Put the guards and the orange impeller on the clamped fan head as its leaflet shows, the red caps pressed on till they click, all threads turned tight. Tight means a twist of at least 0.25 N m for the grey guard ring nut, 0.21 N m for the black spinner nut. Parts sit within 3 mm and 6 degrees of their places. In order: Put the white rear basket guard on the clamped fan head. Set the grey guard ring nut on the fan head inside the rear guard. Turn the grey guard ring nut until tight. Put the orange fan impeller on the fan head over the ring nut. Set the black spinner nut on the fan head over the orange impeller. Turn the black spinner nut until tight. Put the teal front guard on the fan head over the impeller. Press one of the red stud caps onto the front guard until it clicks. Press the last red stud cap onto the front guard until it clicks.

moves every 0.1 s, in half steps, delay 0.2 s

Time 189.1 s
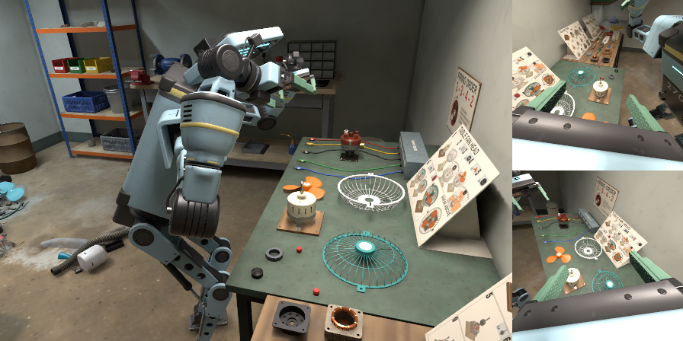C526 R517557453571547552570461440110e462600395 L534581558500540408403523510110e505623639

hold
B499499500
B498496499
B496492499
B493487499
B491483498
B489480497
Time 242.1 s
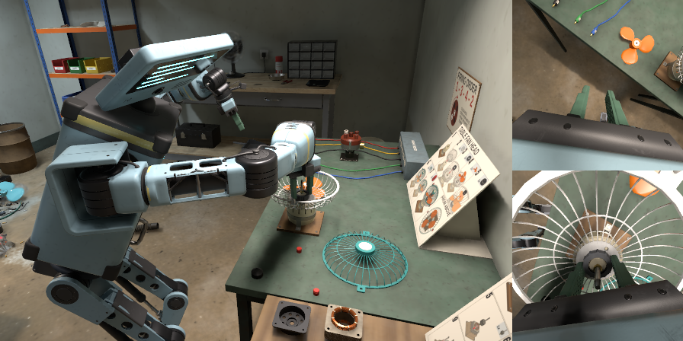C526 R529647492499600500597501524048e495592423 L480615577542591505512500401030e400590620

R500500498500602498500
R498500498500604498500
R498500498500602498500
R498500498500602500500
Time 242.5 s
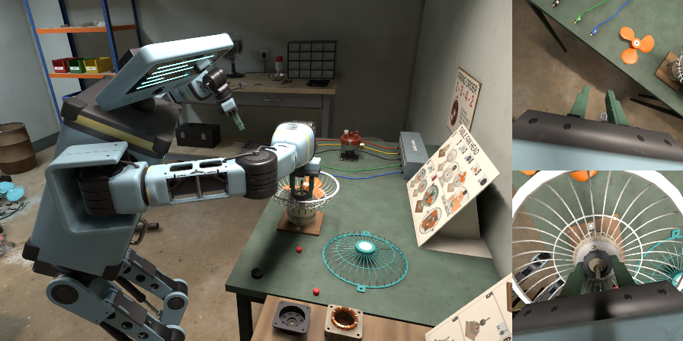C526 R529647492499600500591501458048e495592423 L480615577542591505512501401030e400590620

R498500498500602500500
R498500498502602500500
R498500498502602500500
R498500500502602500500
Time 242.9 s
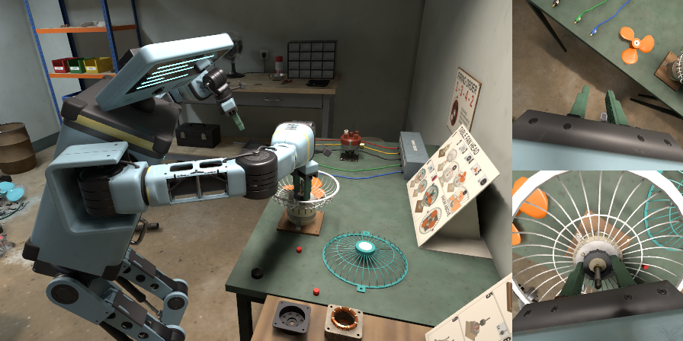C526 R529647492500600500536500407048e495592423 L480615577542591505512500401030e400590620

R498500500504602499500e501494494
R498500500504602499500
R498500500504602499500
R498500500502582500500
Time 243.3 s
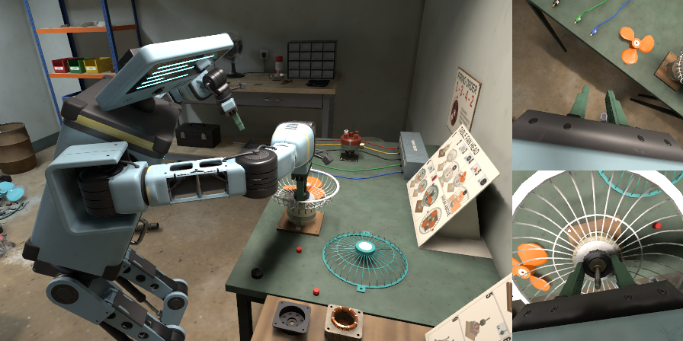C526 R529647492500600500462500407048e494592423 L480615577542591505512501401030e400590620

R500500498500542500500
R500500498500514500500
hold
hold
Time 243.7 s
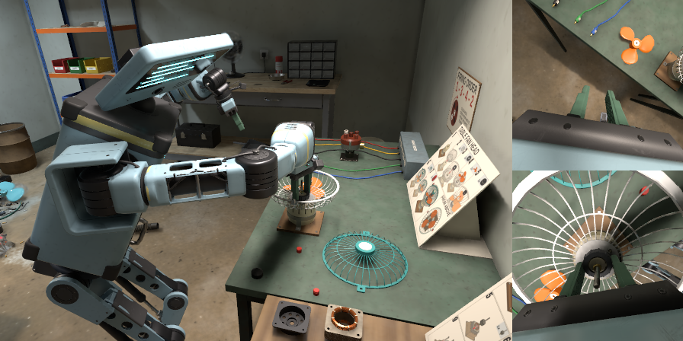C526 R528647492500600501425501434048e495592422 L480615577542591505512500401030e400590620

R500500498500530500500
R500500498502554500500
R500500498502544500500
hold
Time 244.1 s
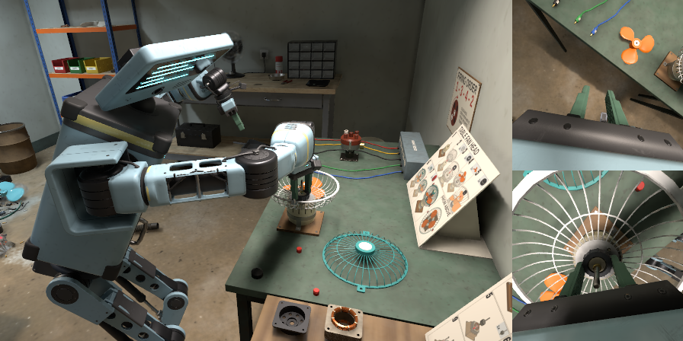C526 R528647493500600501418500443049e495592422 L480615577542591505512500401030e400590620

hold
hold
R500500498500504500517
hold
hold
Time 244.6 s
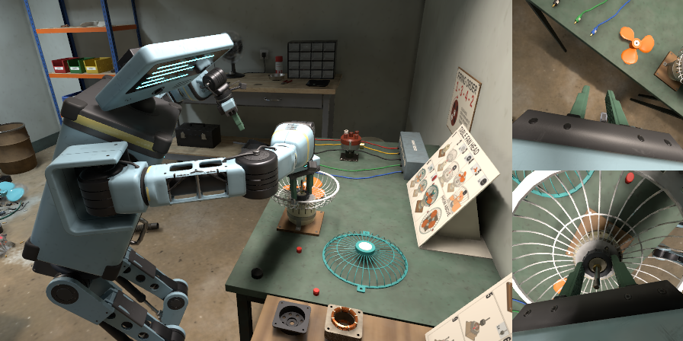C526 R528647492500600501411501454049e495592422 L480615577542591505512500401030e400590620

hold
hold
hold
R500480500 L518512491500498500525
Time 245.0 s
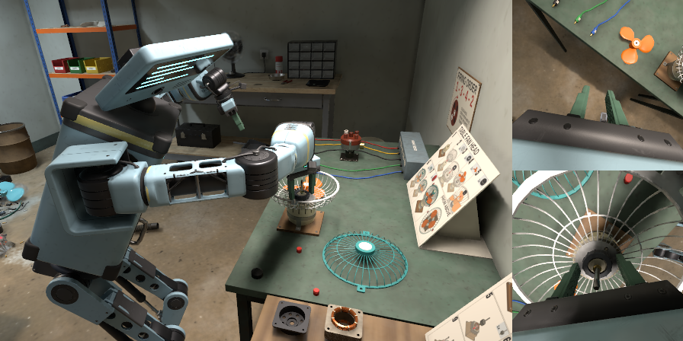C526 R529647492500600501410501456066e495592422 L480615577542591505512501401030e400590620

R500456500 L540524482500496498500
R502432500 L565538472500492498500
R499420496 L578546467500490498500
R492430478496490497500 L585552460500490498500
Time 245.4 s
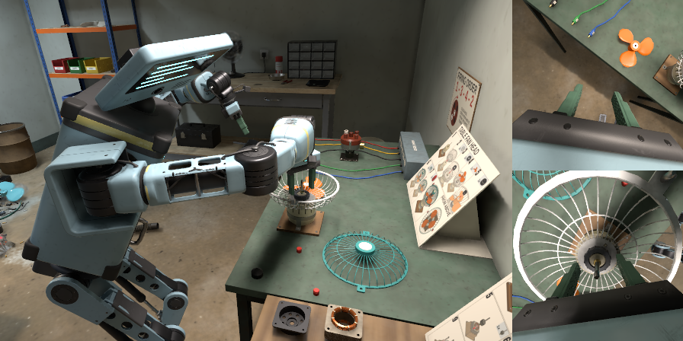C526 R528641492500600501410501456066e495589422 L486619575542590506514500401055e405591620

R487454455495476493500 L587550460501490496500
R479472431496462489500 L587550460501488496500
R472480413494456487500 L587552460501488496500e585524462
R472484405493452486500 L587552460503490496500
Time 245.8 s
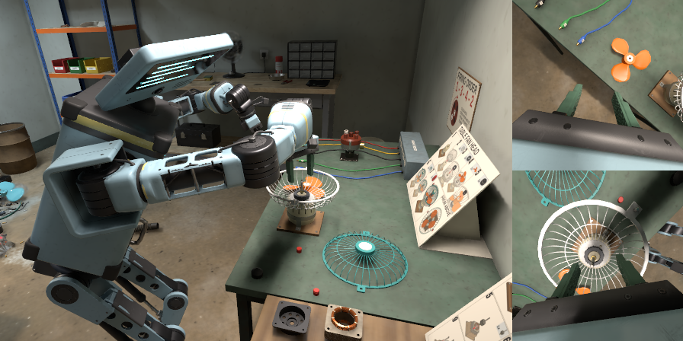C526 R526628485504600499417503445066e494582417 L504630566543590510522500402055e426596615

R472486405491450486500 L589550461503490496500
R472486407491450486500 L589552461501490496500
R470484406493450486500 L587552462501490494500
R472484407493450486500 L583552463501488494500
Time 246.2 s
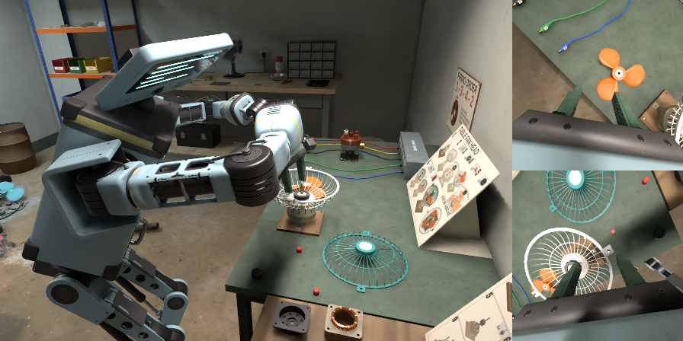C526 R520624465517599498443508419066e492579394 L523641557543589514530501404055e444602605

R471484409493452486500 L576550466501490496500
R471484411493452486500 L549548479500492498500
R471484409493450486500e434502399 L522542492500494498500e514514480
R470484413493452486500e425504404 L506524499e503504496
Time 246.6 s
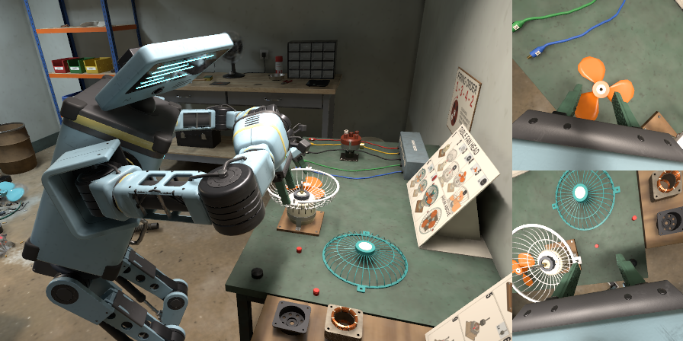C526 R514620445529596501477508403066e484579372 L540653549544588518537500407055e458609592

R472484417493456486500
R478486428494462489500
R483490444496468491500
R486494458497476493500
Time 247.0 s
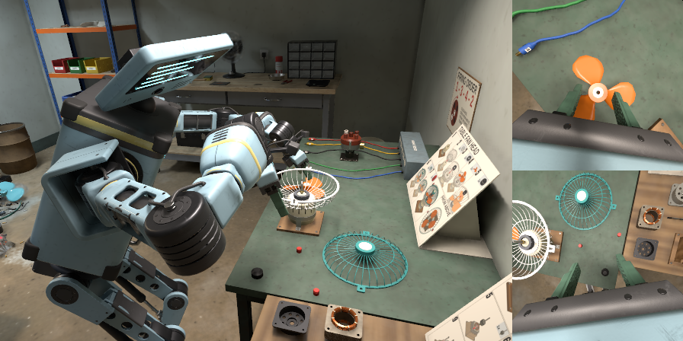C526 R508617426537592508513503401066e468581351 L541657549544588519539500408055e460611590

R491496474497486495500
R496498487498494498500
hold
hold
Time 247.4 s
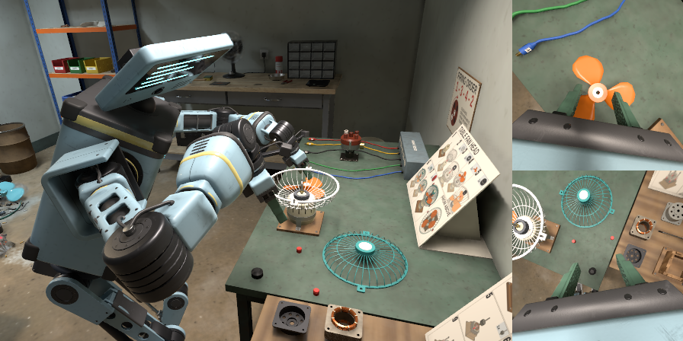C526 R505615418540591512528500404066e456583341 L541657549544588519539500408055e460610590

L502516498500498498500
L503530496
L503540496500498500500
L503540496500498500500
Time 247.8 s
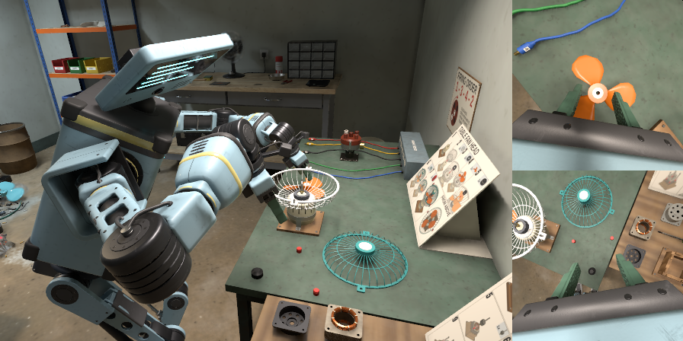C526 R505615418540591512528500404066e456584341 L542659549545587519539500408055e460611590

L501536496
L500530498
L500516500
hold
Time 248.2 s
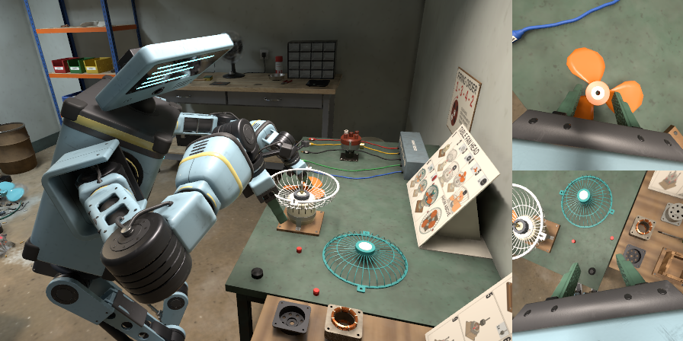C526 R506615418540591512528500404066e456584341 L542667548544587520540500408055e460615588

hold
L500500500500500500460
L500500500500500500460
L500500500500500500460
L500500500500500500490
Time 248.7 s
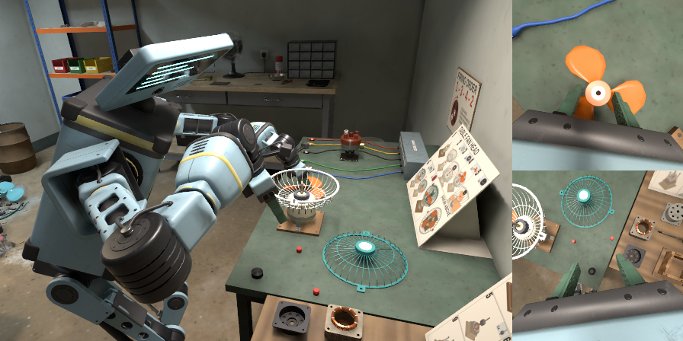C526 R506615418540591512528500404066e456584341 L542669548545587520540500408048e460616588

L500500500500500500490
L500500500500500500490
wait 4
L499478506
L496452511
L495424517500504500500
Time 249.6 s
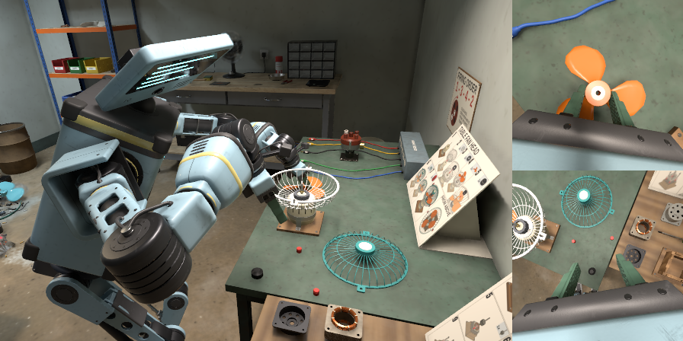C526 R506615418540591512528500404066e456584341 L542668548544587520540500408043e460616588

L492408519500510500500
L494396521500514500500
L493394523500516500500e487446526
L492396521500516500500
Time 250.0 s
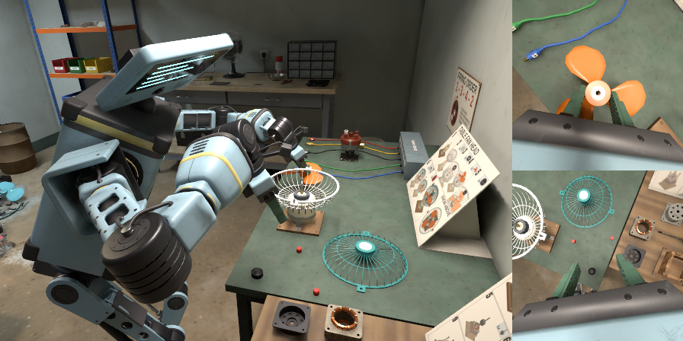C526 R506615418540591512528500404066e456584341 L541651552546587518536500407043e458610592

L491394513500518500500
L490400488500522502500
L487410463500526500500
L485440430500526500500
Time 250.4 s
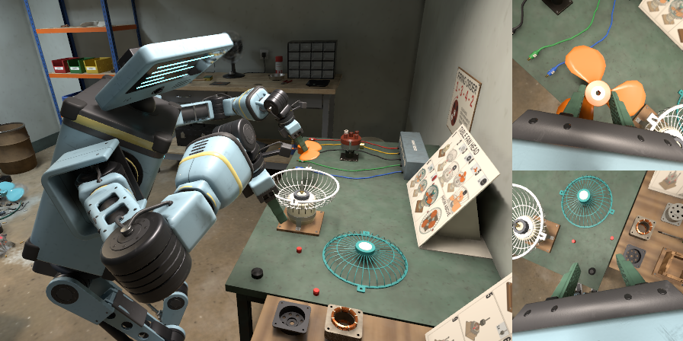C526 R506615418540591512528500404066e456583341 L539628555548587511523500403043e455599597

L486470405500522500500
R500500500 L487492391500520500500
L487504389500518500500e537494456
L487508389500518500500
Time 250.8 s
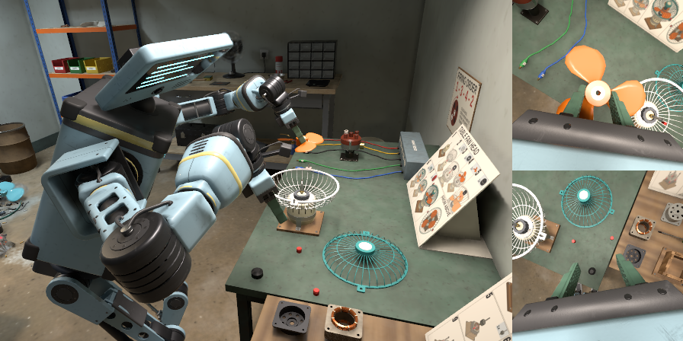C526 R506615418540591512528500404066e456583341 L536617539549587502505500400043e460594593

L487508391500518500500
L487508391500518500500
L487508393500516500500
L487510400500516500500
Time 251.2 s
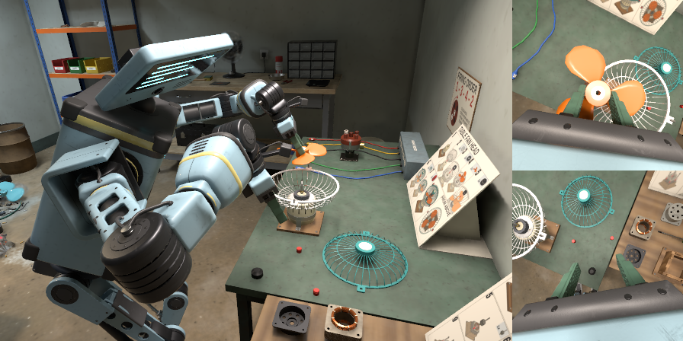C526 R505615418540591512528500404066e456583341 L533618514549587496491500400043e468593582

L489514412500514500500
L493524444498510500500
L497530475
L497522493
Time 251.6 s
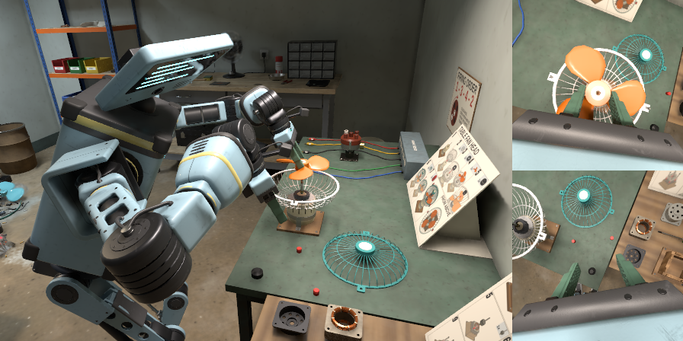C526 R505615418540591512528500404066e456583341 L530621494548587491480501402043e475594568

hold
L500500500
L500500500
hold
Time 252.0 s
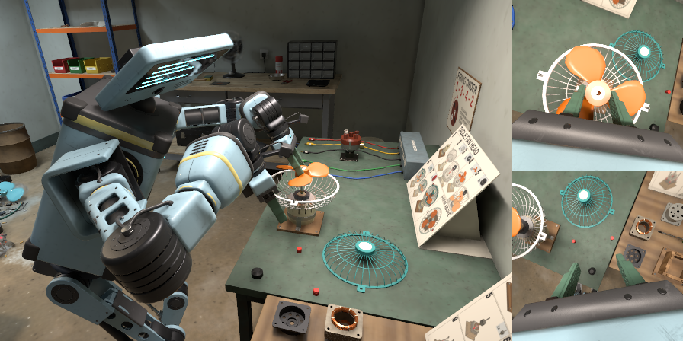C526 R505615418540591512528500404066e456583341 L530625492548587490479500402043e476596567

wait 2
L500508498
L500518498
L500520498
L500516498
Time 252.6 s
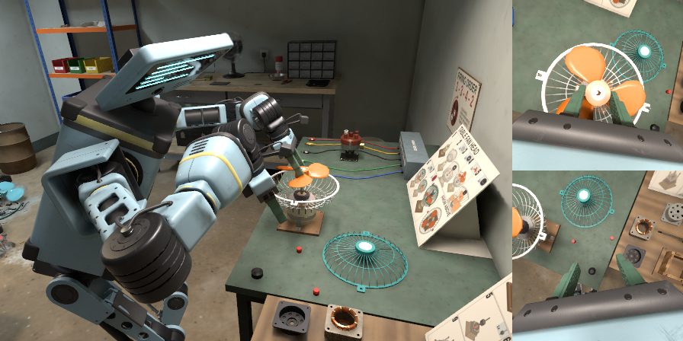C526 R505615418540591512528500404066e456583341 L530626492548587490479500402043e476596567

L500514500
L500514500
hold
L500502500
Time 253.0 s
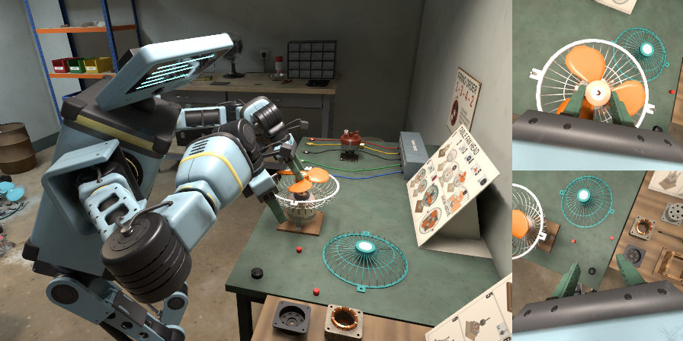C526 R505615418540591512528500404066e456583341 L530630492548587490479500402043e475599567

hold
hold
L500516500
L500530500
L500536500
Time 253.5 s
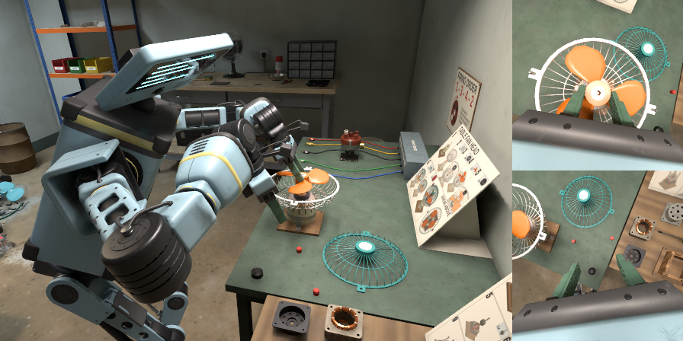C526 R505615418540591512528500404066e456583341 L530631492548587490479500402043e475599567

L500530500
L500520500
hold
hold
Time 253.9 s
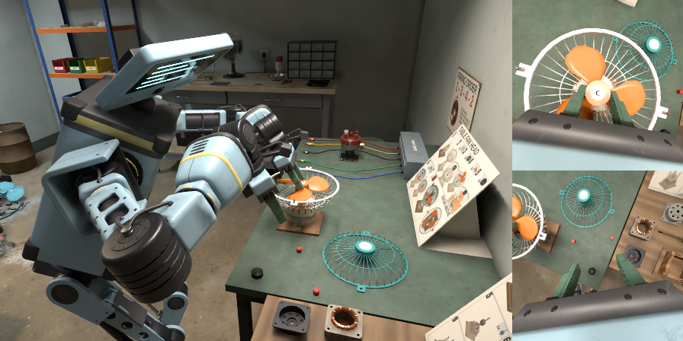C526 R505615418540591512528500404066e456583341 L530638492548587490479500402043e475603567

L500502500500500500512
hold
hold
hold
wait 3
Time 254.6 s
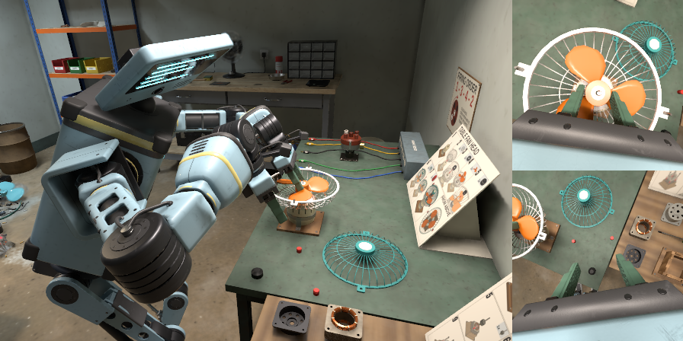C526 R505615418540591512528500404066e456583341 L530638492548587490479500402054e475603568

hold
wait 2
R493518505497498505480 L500480502
R486540511496498509500 L497456505e504468501
R478562516495496515500 L486440522500498502500
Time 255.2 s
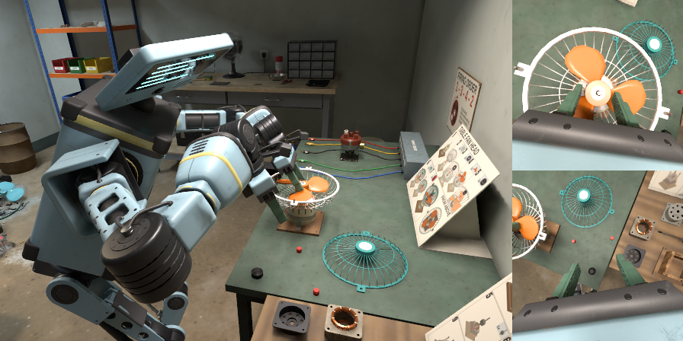C526 R505616418540591512528500404066e456583341 L530638492548587490479500402055e475604568

R474574519494496519500e524512515 L471438541502496502500
R469582524493496523500 L459452563502496502500
R466586526491494523500 L450474576499494504500
R467588524491494523500 L447486583499492504500
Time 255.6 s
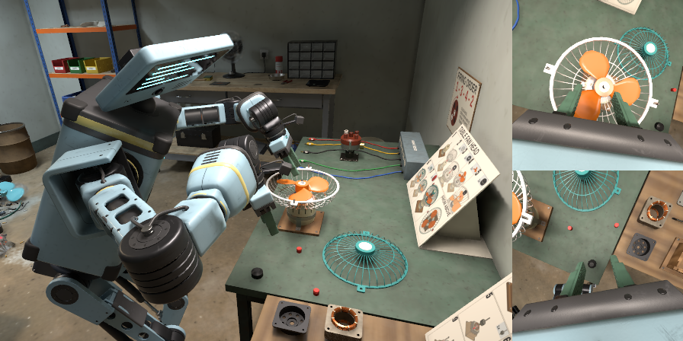C526 R501630422528596509531500405046e460586343 L526625498548587491481500402055e474597572

R469586522491494523500 L444488585501492504500
R472582519491496523500 L444488585501494504500
R475576515494496521500e527526528 L444488585501494504500
R484560511495496515500e520518522 L444488585501494504500
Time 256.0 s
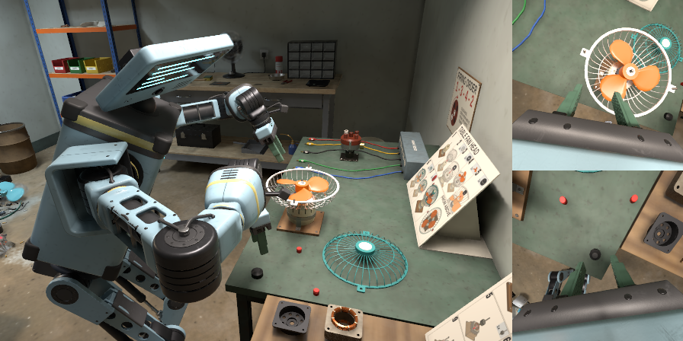C526 R494649427510599503535499406046e468592349 L514622516546589493486500401055e465596587

R491542504496498509500 L444486585501492504500
R496522499 L444488585501492504500
L442488584499494504500
L445486581499494504500
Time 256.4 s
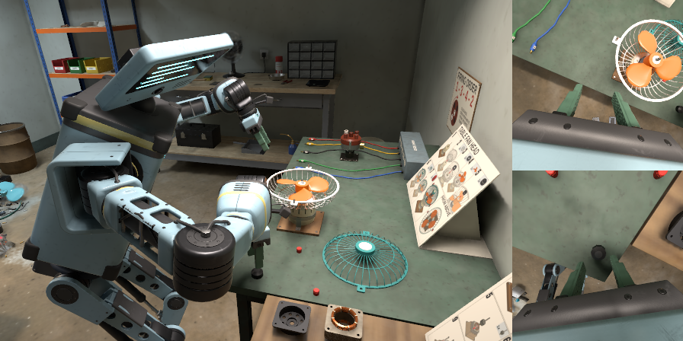C526 R490661429500600500537500407046e472597354 L502619535544590496491500400055e450594602

L451488574502494502500e414484542
L464492556502494502500
L476494538
R502500500 L488498518
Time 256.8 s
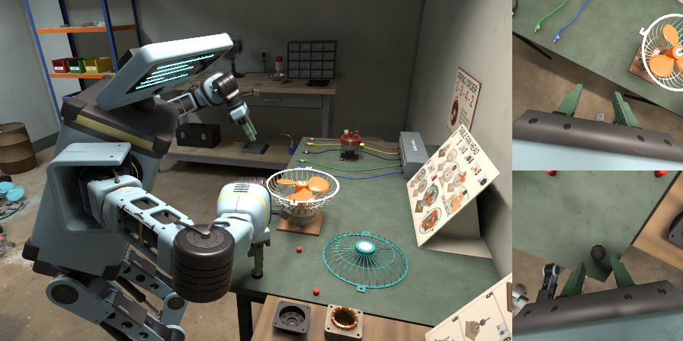C526 R490661429500600500537500407046e472597354 L491616552543590498496500400055e431592613

L495500505
L500500500
hold
hold
hold
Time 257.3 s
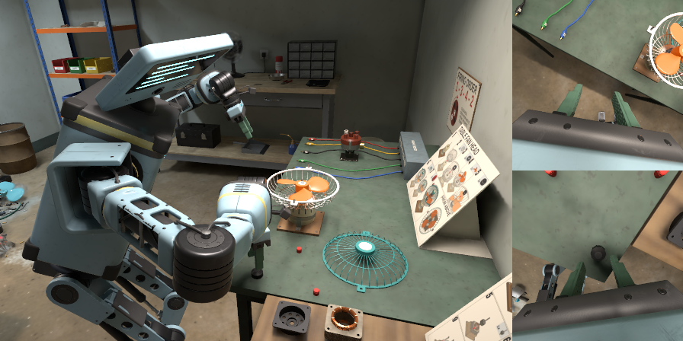C526 R491661429500600500537500407046e472597354 L489615555542591499496500400055e425592616

R502522498
R505546497500498500500
R505552497
R502544498
R500526500
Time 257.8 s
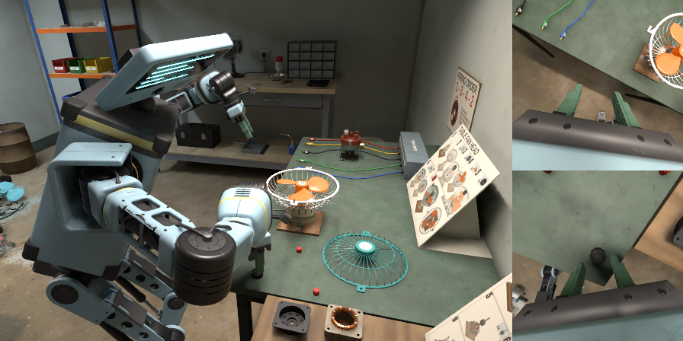C526 R491666429500600500537500407046e472600354 L489615555542591499497500400055e425592616

R500508500500500500500
hold
R500500500500500500460
R500500500500500500460
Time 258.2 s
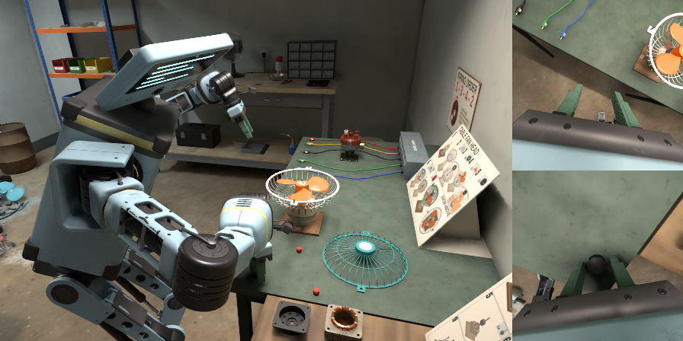C526 R491672428500600500538500407046e472603355 L489615555542591499497500400055e425592616

R500500500500500500464
hold
hold
hold
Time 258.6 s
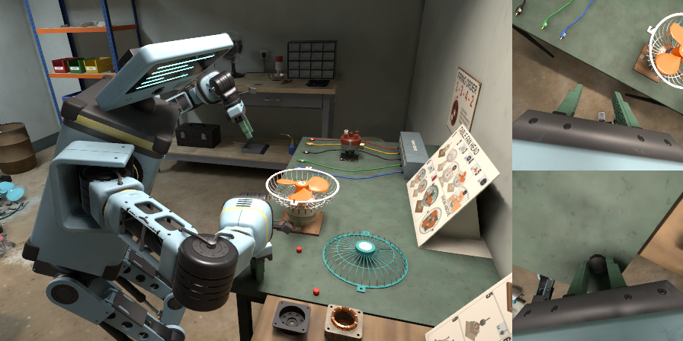C526 R492672428500600500538500407031e472603355 L489615555542591499497500400055e425592616

R500476500
R500450502500498500500
R502426500500488500500e501460496
R500412500500476500500
R503400505500464500500
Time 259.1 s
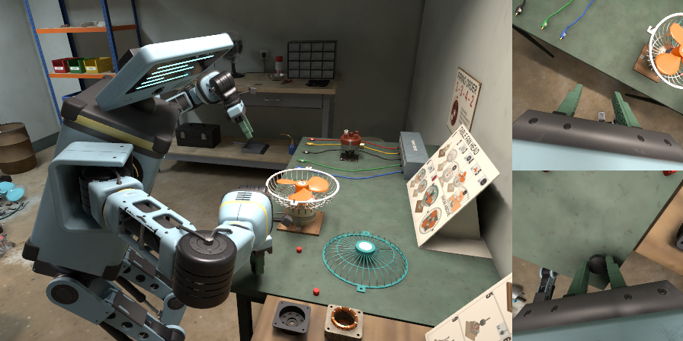C526 R492662429500600500541500409031e472598354 L489615555542591499497500400055e425592616

R508400512500454502500
R518414532500448502500
R531430551500448500500
R541448569498448500500e550466569
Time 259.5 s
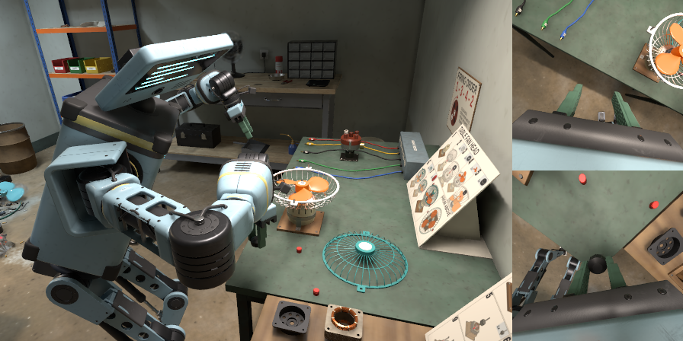C526 R493641432500600500568500427031e475589357 L489615555542591499497500400055e425592616

R549460583498450500500
R551464590500450498500
R553466590500450498500
R554466588500450498500
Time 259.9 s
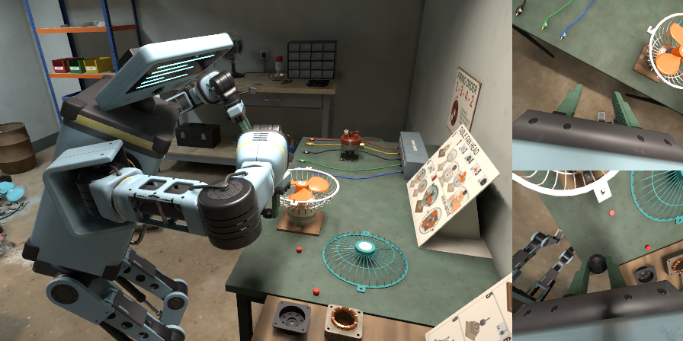C526 R502632446499600499589500454031e483584369 L489615555542591499497500400055e425591616

R554466588500450498500
R554464588500450498500
R554464588500450498500
R554466588500450498500
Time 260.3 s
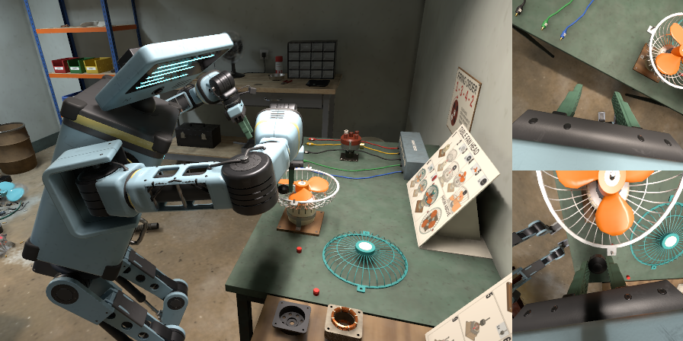C526 R513625466499600499600501491031e492581390 L489615555542591499497500400055e425592616

R550468585500452498500
R544480574500458498500
R537498558501466496500
R527524538501478496500 L500500500
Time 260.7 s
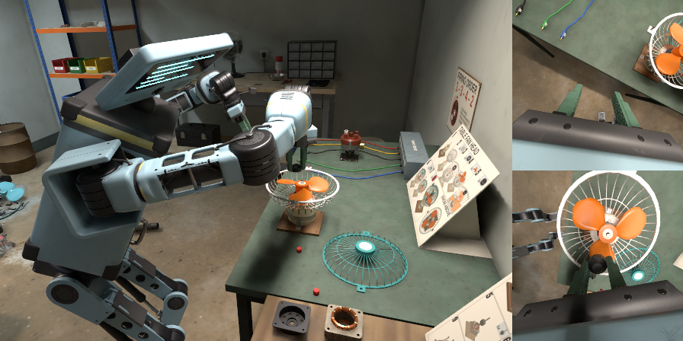C526 R525617486499600500595501531031e494577418 L489615555542591499497500400055e425592616

R516544522500488498500
R509550508
R504542501
R500524500500500500500
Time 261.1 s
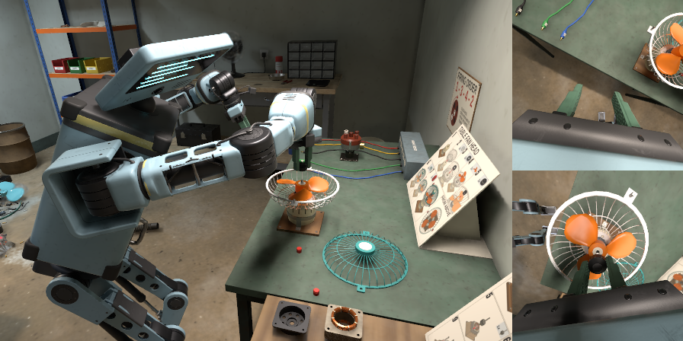C526 R529624492500600500591500541031e493579424 L489615555542591499497500400055e425592616

R498508500
hold
hold
hold
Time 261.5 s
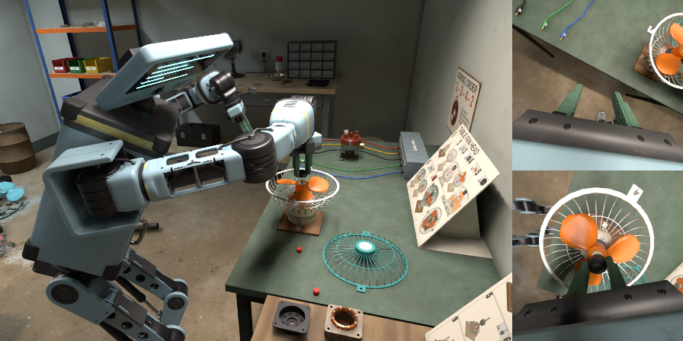C526 R529628492500600500591500541031e494582424 L489615555542591499497500400055e424592616

R500510498
R498520498
R498522498
R500518498
R500516500
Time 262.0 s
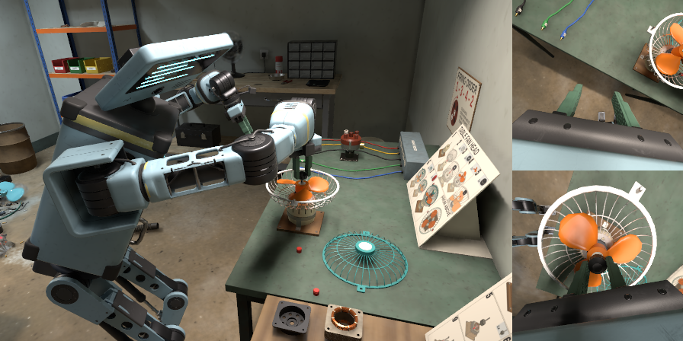C526 R529630492500600500591500541031e494584423 L489615555542591499497500400055e424592616

R500516500
hold
hold
R500504500
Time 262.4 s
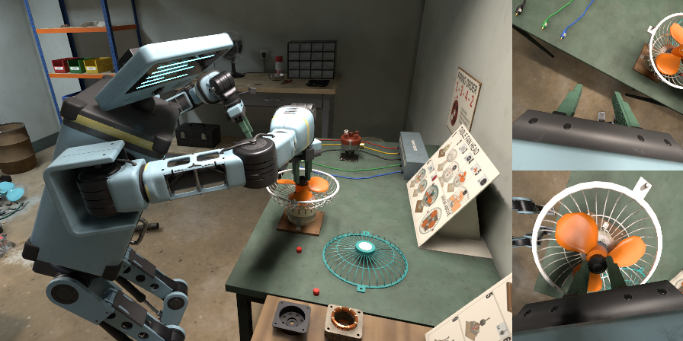C526 R529633492500600500591500541031e494585423 L489615556542591499497500400055e424592616

R500502500500508500500
R498502498500544500500
R498502498500586500500
R498502498500606500500e498490498
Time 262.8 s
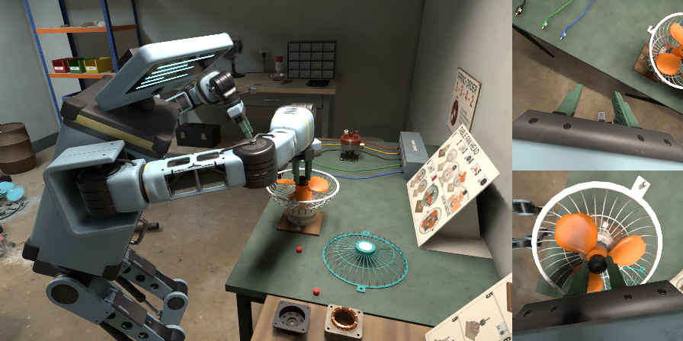C526 R529633492500600500594500535031e494585423 L489615555542591499497500400055e424592616

R498502500502608498500
R498502500502610498500
R498502500502608500500
R498502500500610500500
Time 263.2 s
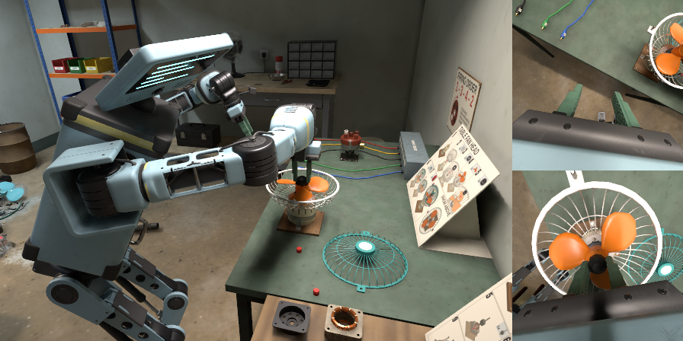C526 R528633492500600500592500460031e494584423 L489615555542591499497500400055e425592616

R498502500502610500500
R498502500502610500500
R498502500502608500500
R498502500502608500500
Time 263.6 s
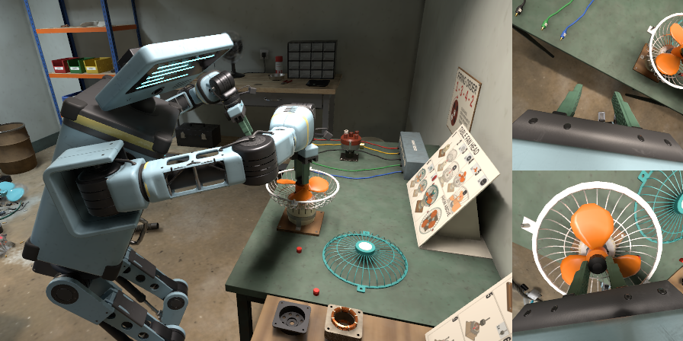C526 R528633492500600500533500406031e494583423 L489615555542591499497500400055e425592616

R498502500502610500500
R498502500502610500500
R498502500502608498500
R500502500502608498500
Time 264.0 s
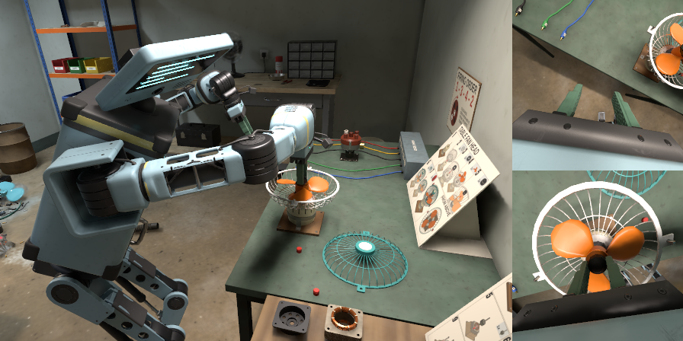C526 R528633492500600499454499411031e494583423 L489615556542591499497500400055e425592616

R500502500502608498500
R500502500502608498500
R500500500502602498500
R500500500502564498500e499488496
